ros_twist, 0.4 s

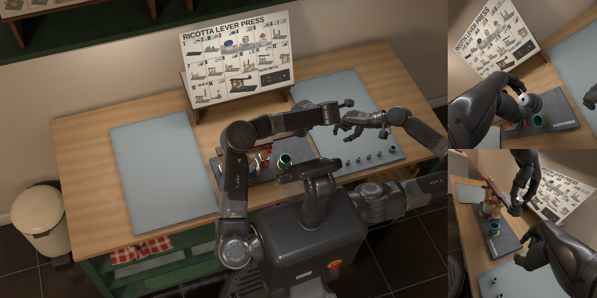R 352 -327 181, 1 37 -93, 76 60 25, 15, tips 15 26 124, 15 69 125, 7 43 74, -10 41 66, -22 39 60. L 417 -197 242, 0 4 -100, -99 -12 0, 37, tips 15 -20 124, 23 -73 125, 6 -72 125, -10 -41 66, -21 -40 59. Base. Camera -410 425 1708, 48 -19 -86, -35 -94 1

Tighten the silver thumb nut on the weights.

right_twist: {linear: {x: 0.000, y: 0.000, z: 0.000}, angular: {x: 0.00, y: 0.00, z: 0.00}}
right_gripper: {position: 0.015}
right_thumb: {thumb_x: 0.000, thumb_y: 0.000, thumb_z: 0.000}
right_index: {index_x: 0.000, index_y: 0.000, index_z: 0.000}
right_middle: {middle_x: 0.000, middle_y: 0.000, middle_z: 0.000}
right_ring: {ring_x: 0.000, ring_y: 0.000, ring_z: 0.000}
right_little: {little_x: 0.000, little_y: 0.000, little_z: 0.000}
left_twist: {linear: {x: -0.002, y: 0.001, z: 0.002}, angular: {x: 0.01, y: -0.01, z: -0.14}}
left_gripper: {position: 0.022}
left_thumb: {thumb_x: 0.000, thumb_y: -0.015, thumb_z: 0.000}
left_index: {index_x: 0.000, index_y: 0.014, index_z: 0.000}
left_middle: {middle_x: 0.002, middle_y: 0.016, middle_z: 0.000}
left_ring: {ring_x: 0.000, ring_y: 0.000, ring_z: 0.000}
left_little: {little_x: 0.000, little_y: 0.000, little_z: 0.000}
cmd_vel: {linear: {x: 0.000, y: 0.000}, angular: {z: 0.000}}
